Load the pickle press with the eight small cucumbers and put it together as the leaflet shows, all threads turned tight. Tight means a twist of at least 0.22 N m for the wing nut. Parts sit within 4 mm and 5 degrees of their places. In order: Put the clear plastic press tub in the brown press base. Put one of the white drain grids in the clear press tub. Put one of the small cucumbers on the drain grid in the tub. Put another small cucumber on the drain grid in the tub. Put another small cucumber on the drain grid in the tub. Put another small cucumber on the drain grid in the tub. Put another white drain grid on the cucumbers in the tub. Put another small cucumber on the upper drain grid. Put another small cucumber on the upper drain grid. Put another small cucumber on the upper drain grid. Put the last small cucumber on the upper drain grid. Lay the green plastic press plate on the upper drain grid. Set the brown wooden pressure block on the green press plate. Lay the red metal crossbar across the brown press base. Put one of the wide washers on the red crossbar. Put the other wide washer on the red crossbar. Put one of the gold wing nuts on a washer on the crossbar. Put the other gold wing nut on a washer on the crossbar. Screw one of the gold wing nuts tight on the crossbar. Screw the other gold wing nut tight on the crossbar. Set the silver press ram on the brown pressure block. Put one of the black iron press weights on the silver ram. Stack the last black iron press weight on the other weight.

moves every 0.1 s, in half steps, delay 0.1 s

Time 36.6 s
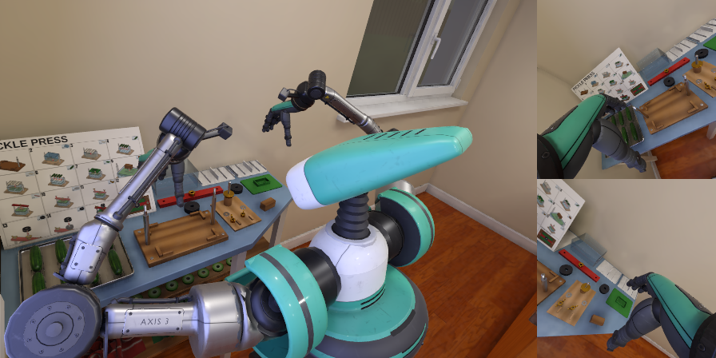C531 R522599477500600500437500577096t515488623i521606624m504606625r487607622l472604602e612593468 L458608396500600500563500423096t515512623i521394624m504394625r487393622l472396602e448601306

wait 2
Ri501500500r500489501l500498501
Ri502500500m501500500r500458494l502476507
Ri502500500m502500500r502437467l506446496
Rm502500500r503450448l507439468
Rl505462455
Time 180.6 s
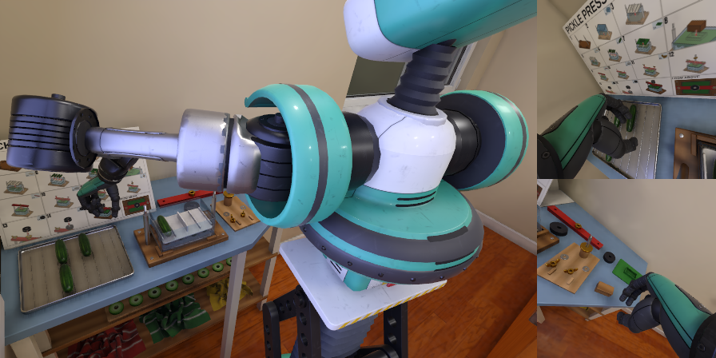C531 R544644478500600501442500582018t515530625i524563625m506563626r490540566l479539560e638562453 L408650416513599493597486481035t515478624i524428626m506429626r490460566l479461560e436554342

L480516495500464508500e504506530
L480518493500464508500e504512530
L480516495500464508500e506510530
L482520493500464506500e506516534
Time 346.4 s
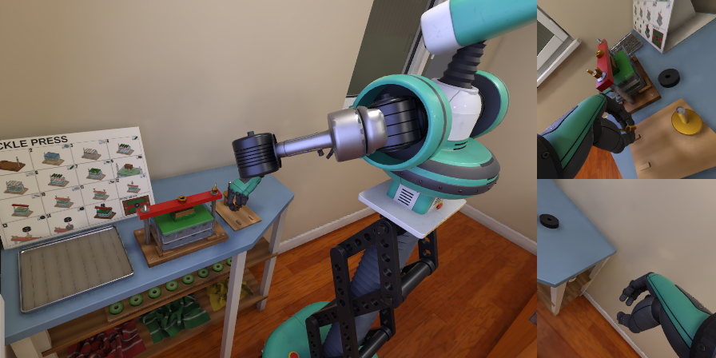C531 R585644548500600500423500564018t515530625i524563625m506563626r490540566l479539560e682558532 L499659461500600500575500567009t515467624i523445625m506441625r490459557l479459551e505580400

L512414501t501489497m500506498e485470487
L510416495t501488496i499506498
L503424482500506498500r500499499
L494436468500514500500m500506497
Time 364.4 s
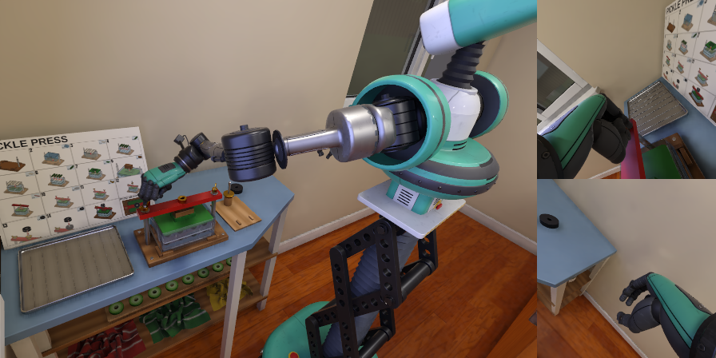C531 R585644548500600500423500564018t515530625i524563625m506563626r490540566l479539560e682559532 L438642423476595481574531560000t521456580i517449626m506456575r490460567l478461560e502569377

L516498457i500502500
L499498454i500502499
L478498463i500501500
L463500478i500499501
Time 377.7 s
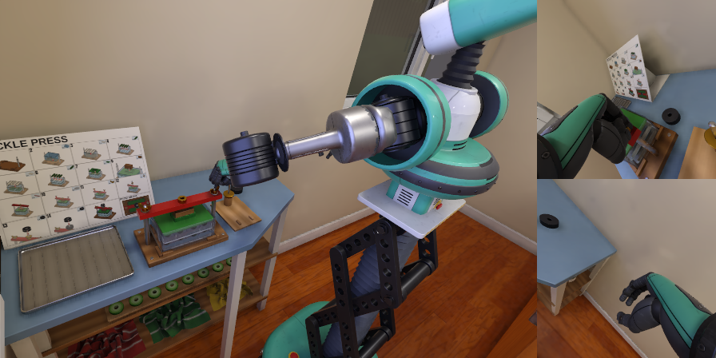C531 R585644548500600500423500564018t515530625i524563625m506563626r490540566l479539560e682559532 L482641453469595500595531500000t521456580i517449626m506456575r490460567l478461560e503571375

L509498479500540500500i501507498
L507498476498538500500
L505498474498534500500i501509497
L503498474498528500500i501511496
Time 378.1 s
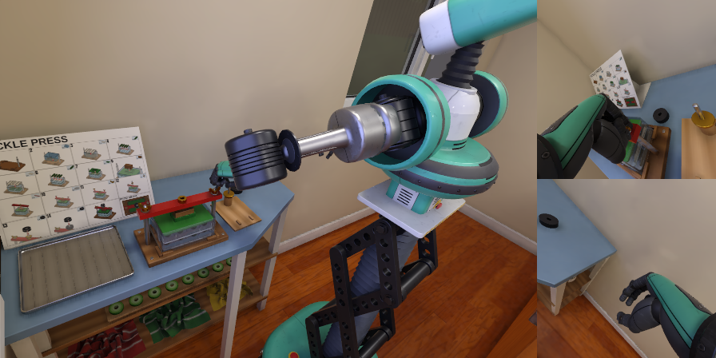C531 R585644549500600500423500564018t515530625i524563625m506563626r490540566l479539560e682559532 L483641452470595509591531472000t521456580i517447626m506456575r490460567l478461560e505565364

L503498476i501512496
L501500478500504500500i501512496
hold
Li502515495
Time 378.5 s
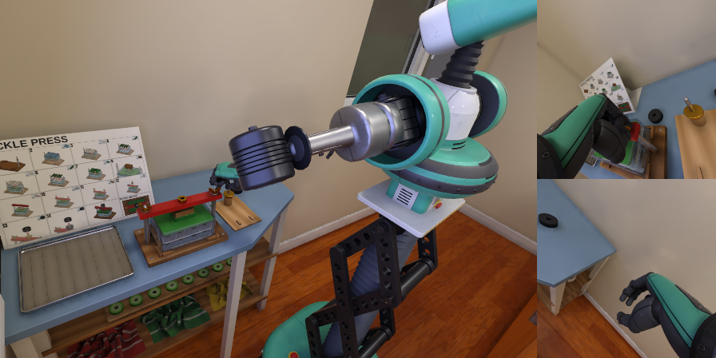C531 R585644549500600500423500564018t515530625i524563625m506563626r490540566l479539560e682559532 L484641451472595514586531460000t521456580i517447626m506456575r490460567l478461560e507561359

Li502515494
Li502516494
hold
hold
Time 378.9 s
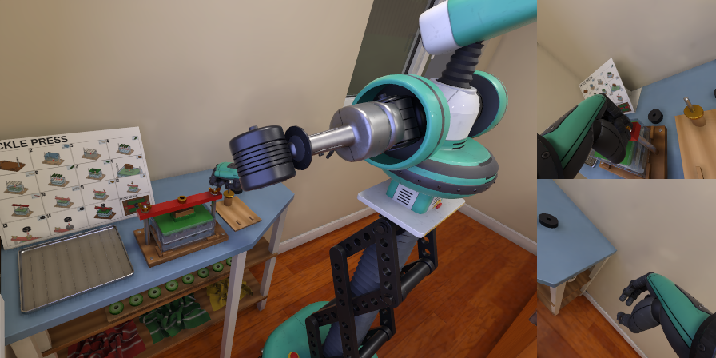C531 R585644549500600500423500564018t515530625i524563625m506563626r490540566l479539560e682559532 L484641451472595514586531460000t521456580i518447626m506456575r490460567l478461560e507561358

L501500478498502500500i502516494
L501500476498506500500i502517493
L503500474498512500500i501518493
L503500476498516500500i498519492
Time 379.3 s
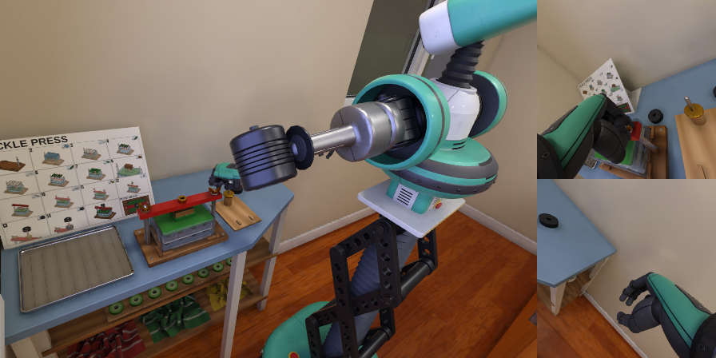C531 R585644549500600500423500564018t515530625i524563625m506563626r490540566l479539560e682559532 L483641450472595514585531457000t521456580i522448626m506456575r490460567l478461560e508561357

L501500478498514500500
L498500470498508500500i505521492
hold
hold
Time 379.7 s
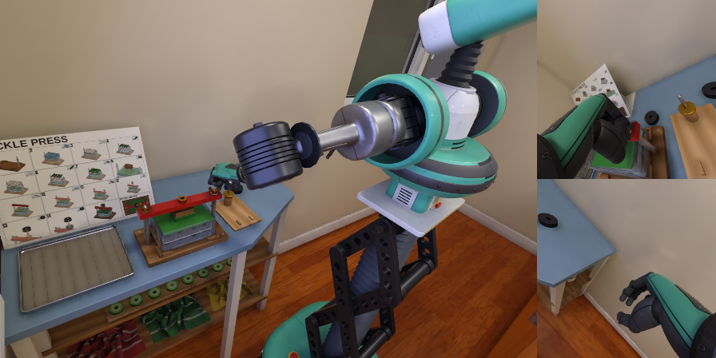C531 R585644549500600499423500564018t515530625i524563625m506563626r490540566l479539560e682559532 L484641450474595518580531448000t521456580i517449625m506456575r490460567l478461560e509558354

hold
hold
L503500482i505519492
L504500492498498502500
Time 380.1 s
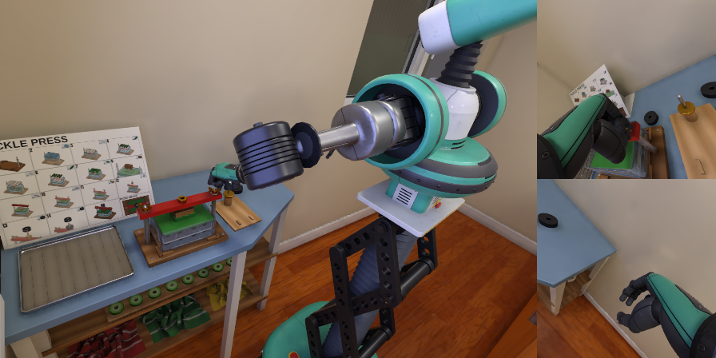C531 R585644549500600499423500564018t515530625i524563625m506563626r490540566l479539560e682559532 L484641450475595518579531448000t521456580i517450625m506456575r490460567l478461560e509558354

L506498500498500500500
L508494506i505518492
L508484504i505517492
L504472500i505514492
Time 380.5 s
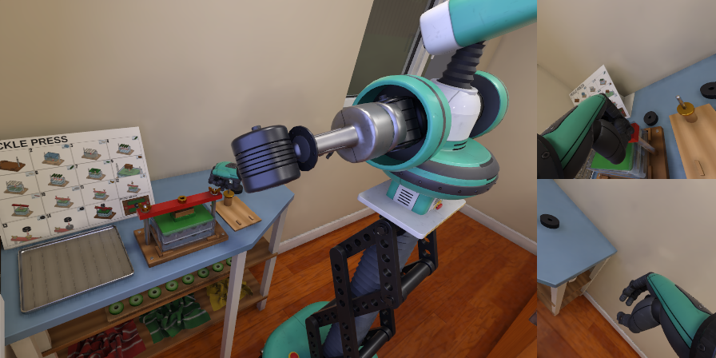C531 R585644548500600500423500564018t515530625i524563625m506563626r490540566l479539560e681559532 L484640451475595517580531448000t521458581i519461621m506456575r490460567l478461560e509559355

L500458500i500501499
L500452500i499495502
L498458500i498492504
L500470500i499494503
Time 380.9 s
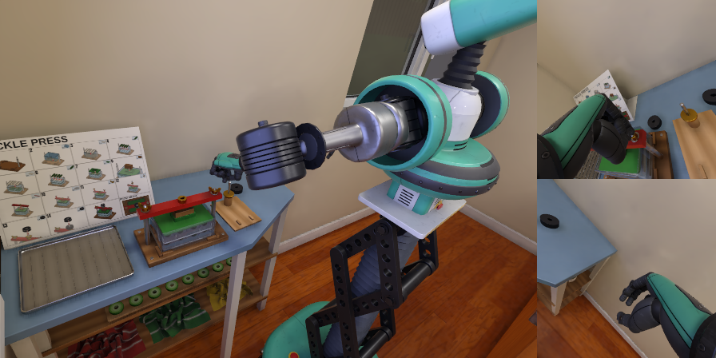C531 R585644548500600500423500564018t515530625i524563625m506563626r490540566l479539560e682559532 L484632451474595517579531448000t521456580i519460621m506456575r490460567l478461560e510556353

L500484502i499496502
L500494500i499497501
hold
L500500500
Li500498501
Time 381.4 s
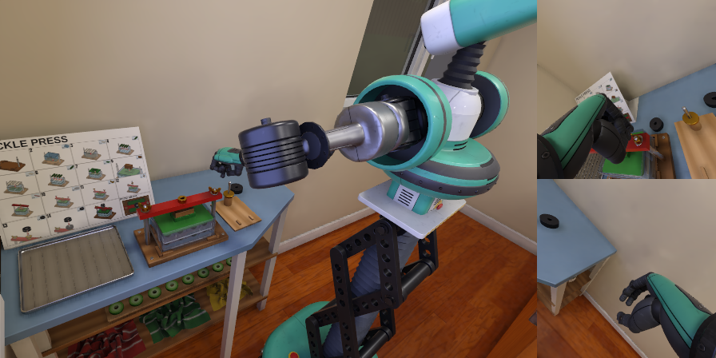C531 R585644548500600500423500564018t515530625i524563625m506563626r490540566l479539560e682559532 L484629452474595517579531448000t521456580i518454624m506456575r490460567l478461560e511555352

hold
hold
Lt500499502i499496501
Lt499501515i499482504m499499511
Lt497517537i501468505m499487533
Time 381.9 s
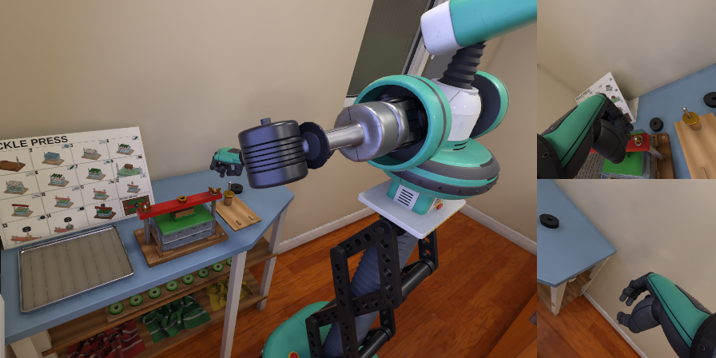C531 R585644548500600500423500564018t515530625i524563625m506563626r490540566l479539560e682559532 L484629452474595517579531448000t521456581i517452625m506456575r490460567l478461560e510555352

Lt495545541i503454500m499457547
Lt496551526i504465498m501443537l501500500
Lt497538506i505475495m501459516
Lt499518497i504486496m501477501
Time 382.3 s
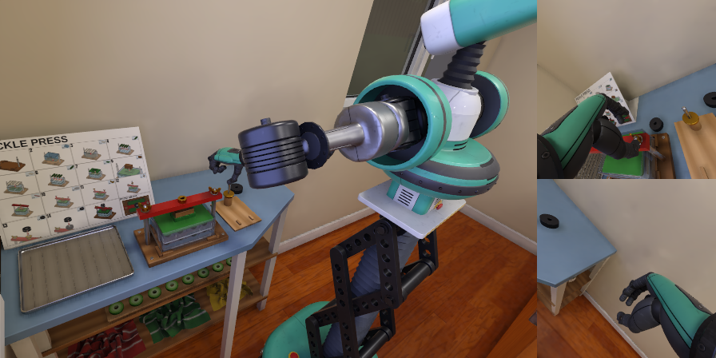C531 R585644548500600500423500564018t515530625i524563625m506563626r490540566l479539560e682559532 L484629452474595517579531448065t516494626i519408628m505419624r490460567l478461560e510555352

Lm501489499
hold
Lm500497500
Lt500501500
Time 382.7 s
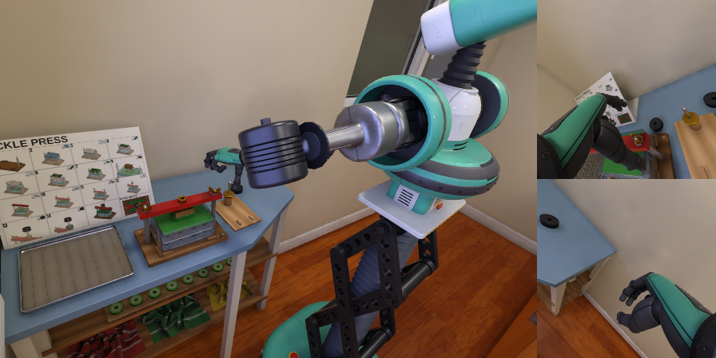C531 R585644548500600500423500564018t515530625i524563625m506563626r490540566l479539560e682559532 L484629452474595517579531448096t515511623i523395624m507394625r490460567l479461560e510555352

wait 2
L503508518498500496500t500490502i500509502m500504500
L506520538494502492500t500484502i500515502m500510500
L511532561489502487500t500484501i500515501m500512500
L512542579487502481500t500489500i501510500m500512500e464540582
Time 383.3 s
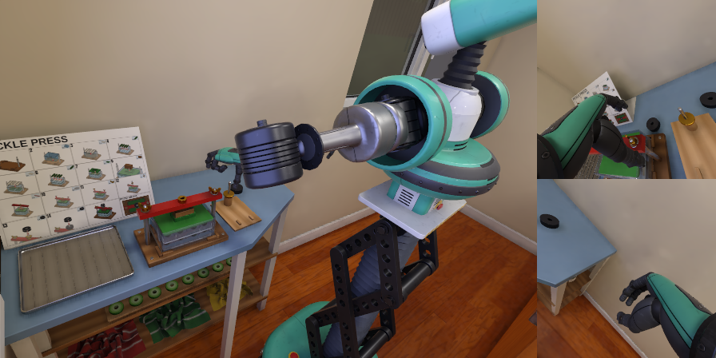C531 R585644548500600500423500564018t515530625i524563625m506563626r490540566l479539560e682559532 L485631455477596515580527446088t515504625i523403626m506398625r490460567l479461560e508558356

L515546589487502479500t500490500i501510500m500512500e467540594
L515544589487504481500t500494500i500503500m500512500e475538600
L517546581487504481500t500495500i500504500m500505500e483532593
L514544569489502483500t500501500i500499500
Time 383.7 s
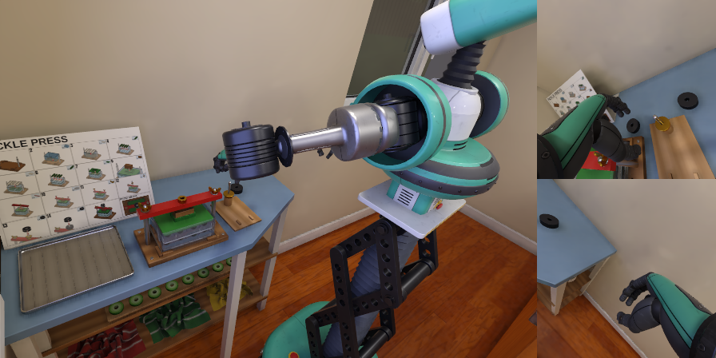C531 R585644548500600500423500564018t515530625i524563625m506563626r490540566l479539560e682559532 L489641473492599505582510443060t515490625i524416626m506414625r490460567l479461560e502566375

L508542544493500490500t500497500i500502500m500501500r500500499
L503536518t500499500m500502500
L500522502t500498500i500501500
Lt500493499i500504499m500504499r500499498l500500498
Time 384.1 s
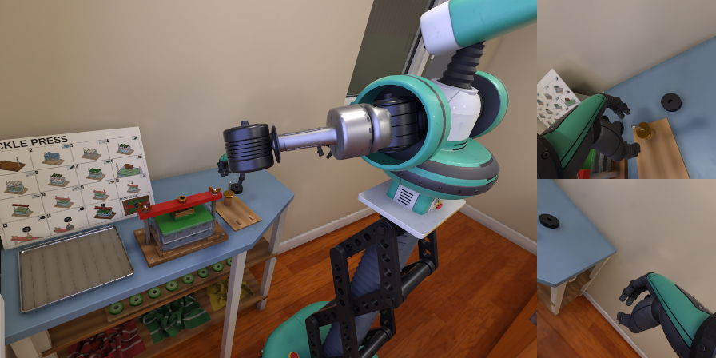C531 R585644548500600500423500564018t515530625i524563625m506563626r490540566l479539560e682559532 L491651483500600499581500442055t515488625i524417626m506417625r490460566l479461560e501572388

L500500498t500499500i500500499m500501500r500499500l501500500
Lt500502500i500501500r500500501l500500501
hold
hold
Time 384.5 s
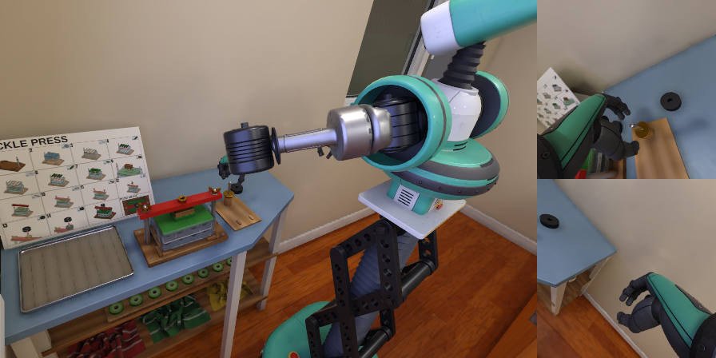C531 R585644548500600500423500564018t515530625i524563625m506563626r490540566l479539560e682559532 L491651483499600500581500442052t515486624i524418625m506419625r490460566l479461559e501572388

hold
L496514504
L491530511
L493540510
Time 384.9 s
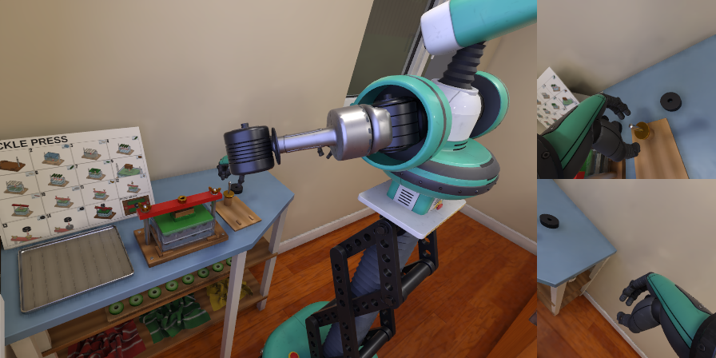C531 R585644548500600500423500564018t515530625i524563625m506563626r490540566l479539560e682559532 L490654484499600500581500442054t515488624i524419626m506419625r490460566l478461560e502574390

L496540506
L498540502
L500538498
L500536498
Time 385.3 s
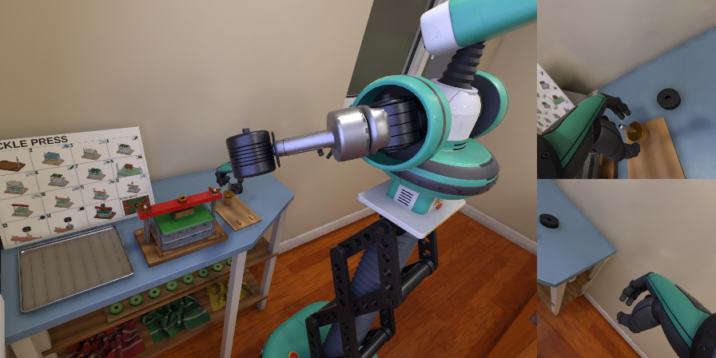C531 R585644548500600500423500564018t515530625i524563625m506563626r490540566l479539560e682559532 L489662485500600500581500442054t515488624i524419626m506419625r490460566l478461560e503577392

L500530500
L500518500
hold
hold
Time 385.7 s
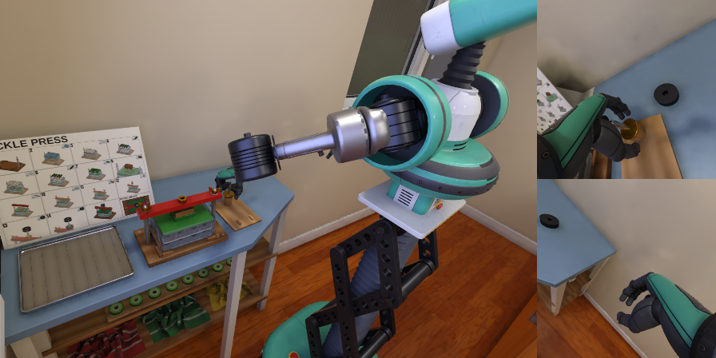C531 R585644548500600500423500564018t515530625i524563625m506563626r490540566l479539560e682559532 L489667485500600500581500442054t515488624i524419626m506419625r490460566l478461560e504580394

Lt500497500i500503500m500503500
Lt500495500i500505500m500505500
Li500505500m500505500
Lt500496500i500505500m500505500
Lt500496500i500506500m500505500
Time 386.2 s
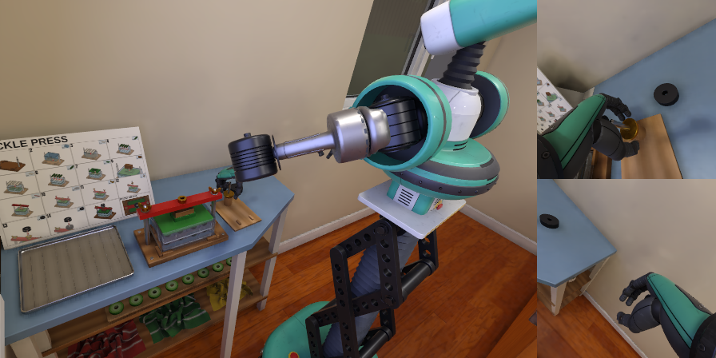C531 R585644548500600500423500564018t515530625i524563625m506563626r490540566l479539560e682559532 L489667485499600500581500442046t515484625i524423626m506423625r490460566l478461560e504580394

Lt500496500i500506500m500505500
Lt500496500i500506500m500505500
Lt500499500i500501500m500501500
Lt500494499i499503499m500502499r500500499l501500499
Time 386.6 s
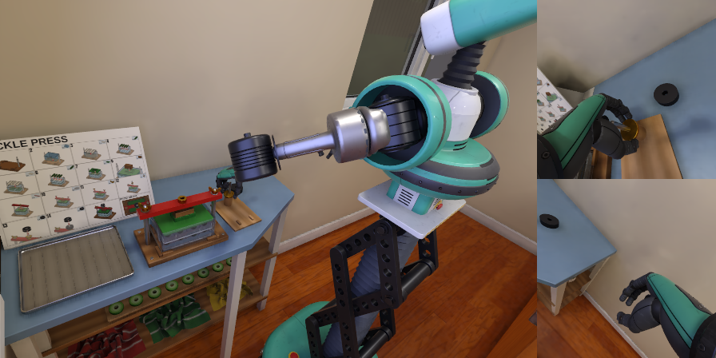C531 R585644548500600500423500564018t515530625i524563625m506563626r490540566l479539560e682559532 L489667485499600500581500442037t515481625i524430626m506428626r490460566l478461560e504580394

Lt501488497i499505498m500504498r500500497l501500497
Lt501484497i499507498m500506498
Lt501486497m500506498r500500497l501500497
Lt501486497i499508498m500507498r500500497l501499497
Lr500500497
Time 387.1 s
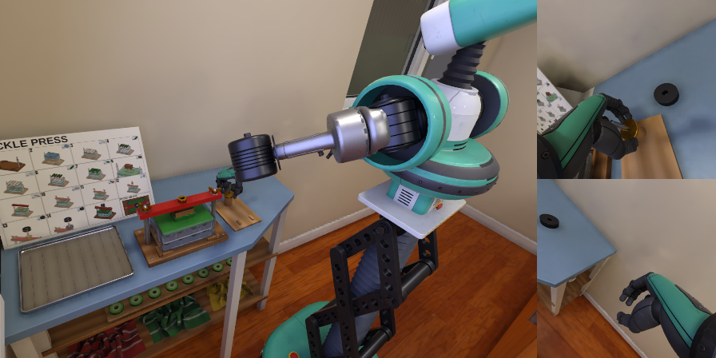C531 R585644548500600500423500564018t515530625i524563625m506563626r490540566l479539560e682559532 L489667485499600500581500442035t515479624i524430625m506428625r490460563l479461557e504580394

Lr500500497l500500498
L500496500i499508499r500500497l500500498
L500478500e494484496
L500454500r500499498l500499498e489474491
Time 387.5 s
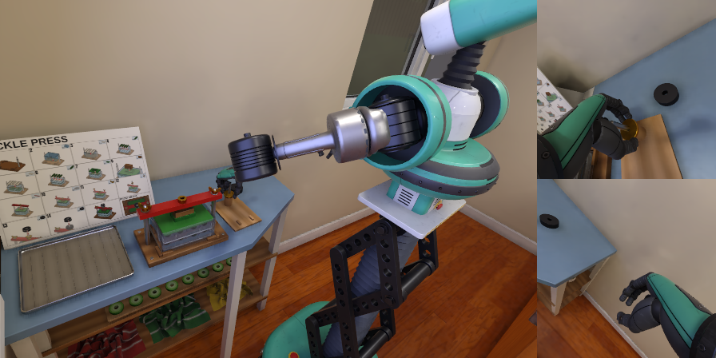C531 R585644548500600500423500564018t515530625i524563625m506563626r490540566l479539560e682559532 L489667485500600500581500442035t515479624i524430625m506429625r490460560l479460554e504580393

L500432500e489468483
L500418500e489466479
L500410500500500498500t500486497r500499499l500499499e489464479
L500412496e491466476
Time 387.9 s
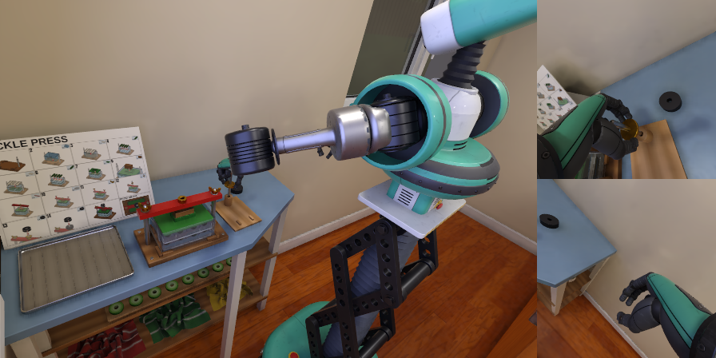C531 R585644548500600500423500564018t515530625i524563625m506563626r490540566l479539560e682558532 L489654485499600500581501442035t515479624i524430626m506429625r490459558l479460552e502573390

L491414486e492464470
L480420473r499499499
L467432452
L456448430
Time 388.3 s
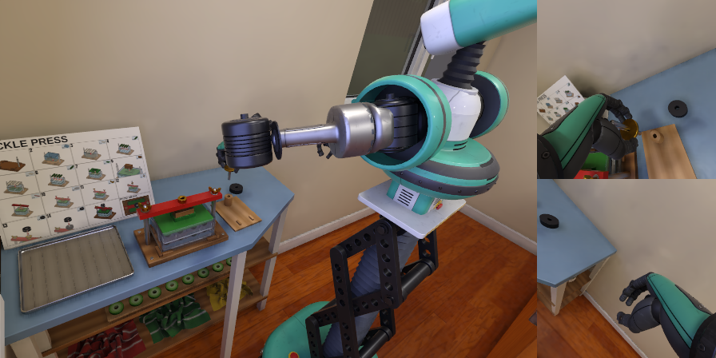C531 R585644548500600500423500564018t515530625i524563625m506563626r490540566l479539560e682559532 L487636482500600500582500442035t515479624i524430626m506429625r490458557l478459551e500566384

L449464419
L445474415
L443480413
L443480413
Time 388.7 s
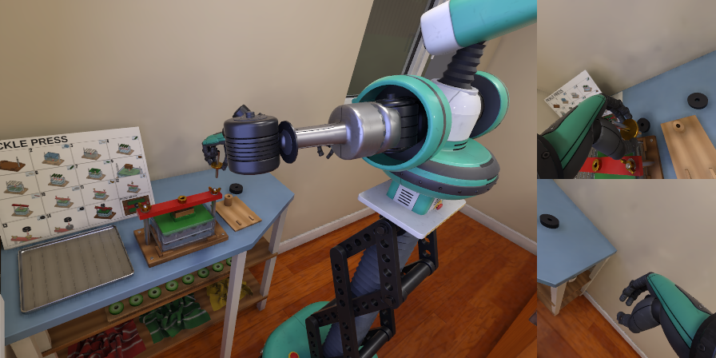C531 R585644548500600500423500564018t515530625i524563625m506563626r490540566l479539560e682559532 L477627465500600500582500442035t515479624i524430626m506429625r490458556l478459551e503559367

L445480413
L445480413
L445482417
L450488425
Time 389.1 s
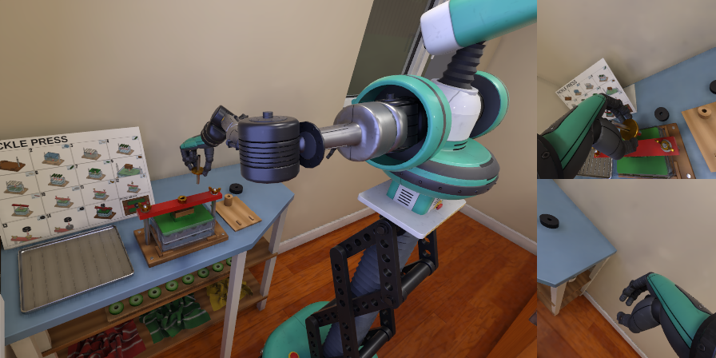C531 R585644548500600500423500564018t515530625i524563625m506563626r490540566l479539560e682559532 L463623445500600500581500442035t515479624i524430626m506429625r490458556l478459551e511552351

L467508448
L485526475
L496522492
hold
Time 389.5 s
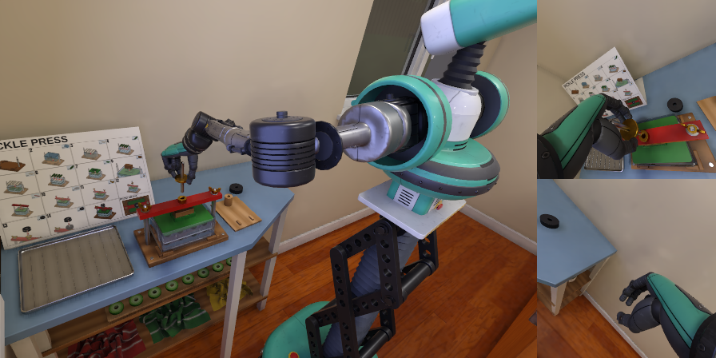C531 R585644548500600500423500564018t515530625i524563625m506563626r490540566l479539560e682559532 L457625435500600500582500442035t515479624i524430626m506429625r490458556l478459551e513550348

hold
hold
hold
L502502500500502500500
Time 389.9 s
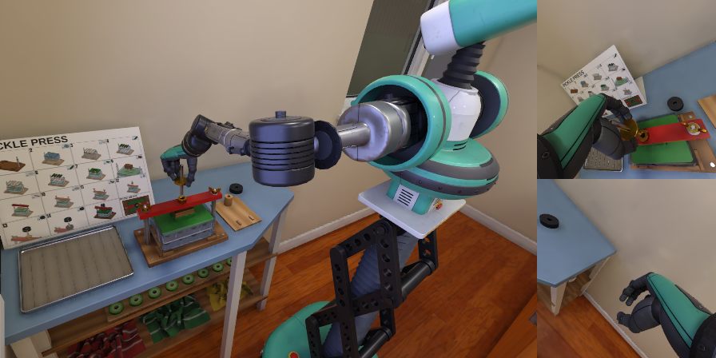C531 R585644548500600500423500564018t515530625i524563625m506563626r490540566l479539560e682559532 L457626435500600500582500442035t515479624i524430626m506429625r490458556l478459551e513550348

L502506500
L502508500t502486497r500499499
L502508500502500502500
L502506500
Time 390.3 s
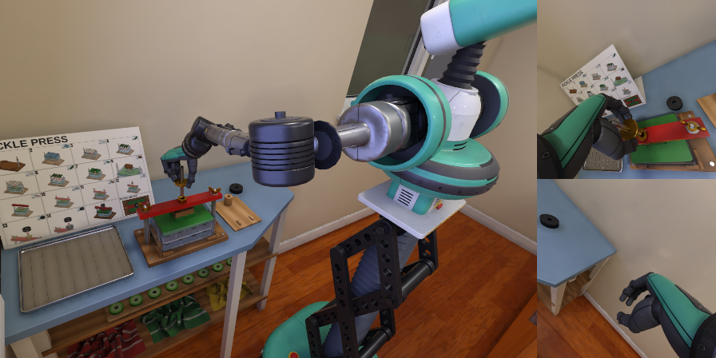C531 R585644548500600500423500564018t515530625i524563625m506563626r490540566l479539560e682559532 L457627435500600500581500441035t515479624i524430626m506429625r490457556l478459551e513551348

L502504500
L500504500
L500504500
L500504500
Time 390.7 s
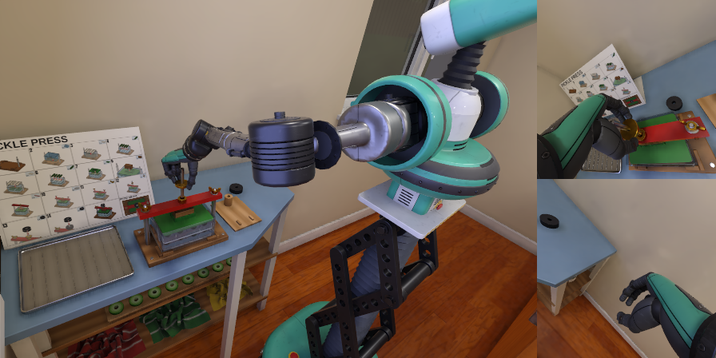C531 R585644548500600500423500564018t515530625i524563625m506563626r490540566l479539560e682559532 L457629435499600501581501441035t516479624i524430626m506429625r490457556l478459551e513551348

L500504500
L500506500
L500508500
L500510500
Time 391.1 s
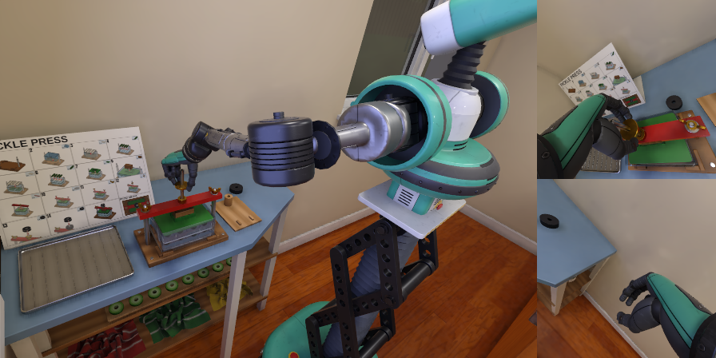C531 R585644548500600500423500564018t515530625i524563625m506563626r490540566l479539560e682559532 L457630435499600501581501441035t516479624i524430626m506429625r490457556l478459551e513551349

L500510500
L500510500
L500510500
L500510500
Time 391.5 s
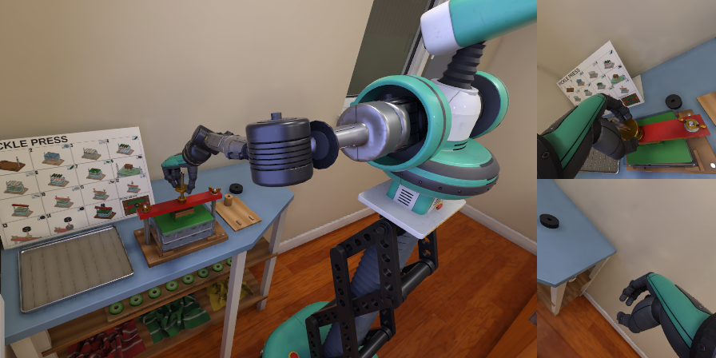C531 R585644548500600500423500564018t515530625i524563625m506563626r490540566l479539560e682559532 L457633435499600501581501441035t516479624i524430626m506429625r490457556l478459551e512552349

L500510500
L500510500
L502510500
L502510500
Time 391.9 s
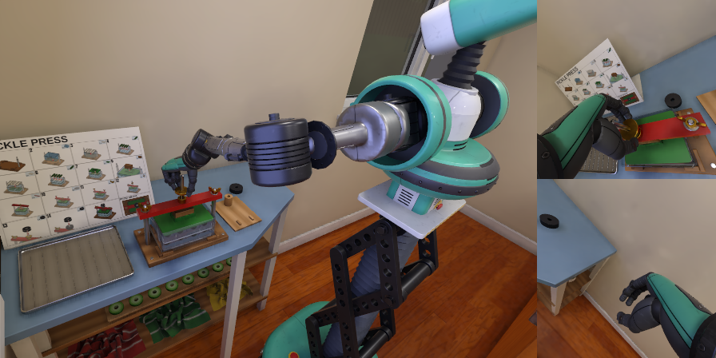C531 R585644548500600500423500564018t515530625i524563625m506563626r490540566l479539560e682559532 L457635435499600501581501441035t516479624i524430626m506429625r490457556l478459551e512552350

L500510500
L500510500
L500510500t500486498i499508498
L500510500
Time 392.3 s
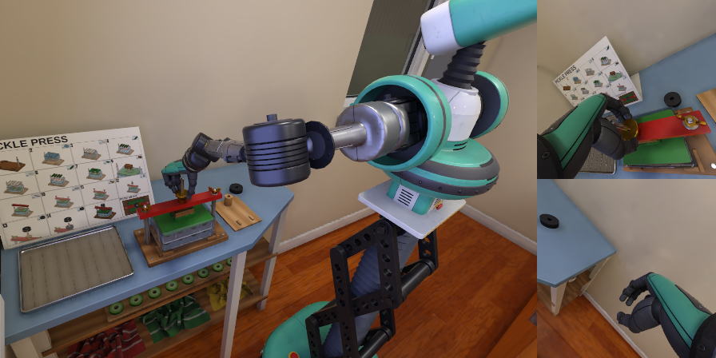C531 R585644548500600500423500564018t515530625i524563625m506563626r490540566l479539560e682559532 L457637435499600501581501441035t516479624i524430626m506429625r490457556l478459551e511553350

L500508500
hold
hold
L500498500
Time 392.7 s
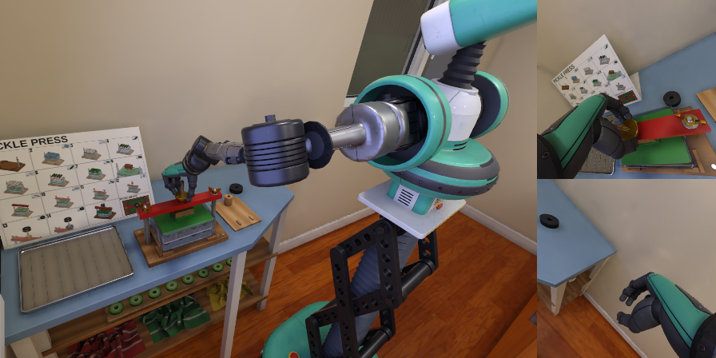C531 R585644548500600500423500564018t515530625i524563625m506563626r490540566l479539560e682559532 L457639435499600501581501441035t515480624i524430625m506429625r490457556l478459551e511553351

hold
hold
hold
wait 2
L500500500t501492499i500504499m500503499
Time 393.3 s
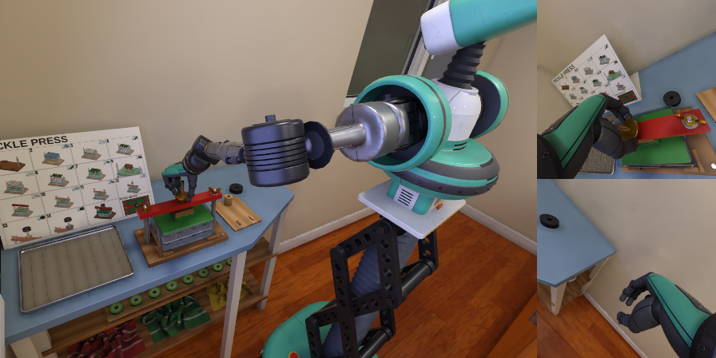C531 R585644548500600500423500564018t515530625i524563625m506563626r490540566l479539560e682559532 L457639435499600501581501441035t515480625i524430625m506429625r490457556l478459551e511553351

Lt500500499i500501500m500501500
Lt500501500i500499500m500499500
Lt500501500i500498500m500498500
Lt500501500i500497500m500497500
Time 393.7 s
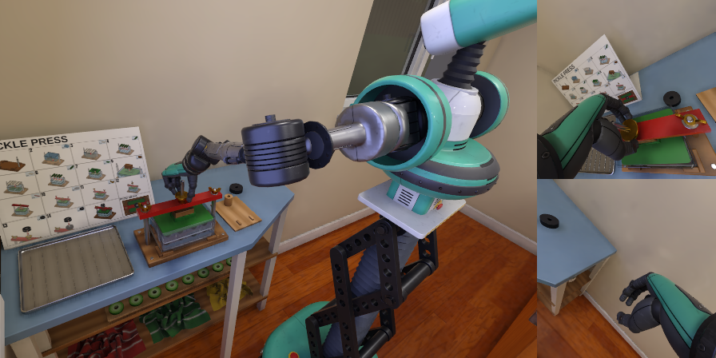C531 R585644548500600500423500564018t515530625i524563625m506563626r490540566l479539560e682559532 L457639435499600501581501441038t515482624i524429626m506428625r490457556l478459551e511553351

Lt500502500i500497500m500497500
Lt500503500i500494500m500496500r500501504l500500502
Ll500501503
Lt500501500r500503504l501502506
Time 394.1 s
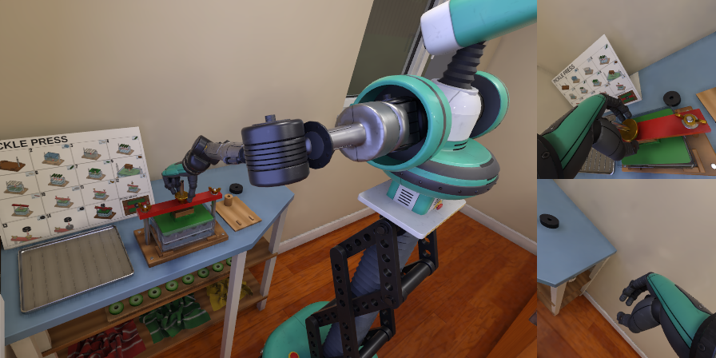C531 R585644548500600500423500564018t515530625i524563625m506563626r490540566l479539560e682559532 L457639435499600501581501441045t515484624i524424626m506424625r490458558l478459552e511553351

Lm500499500r500501505
L500488500r500501505l500500503
L500468500r500500504l500500502
L500440500l500500502
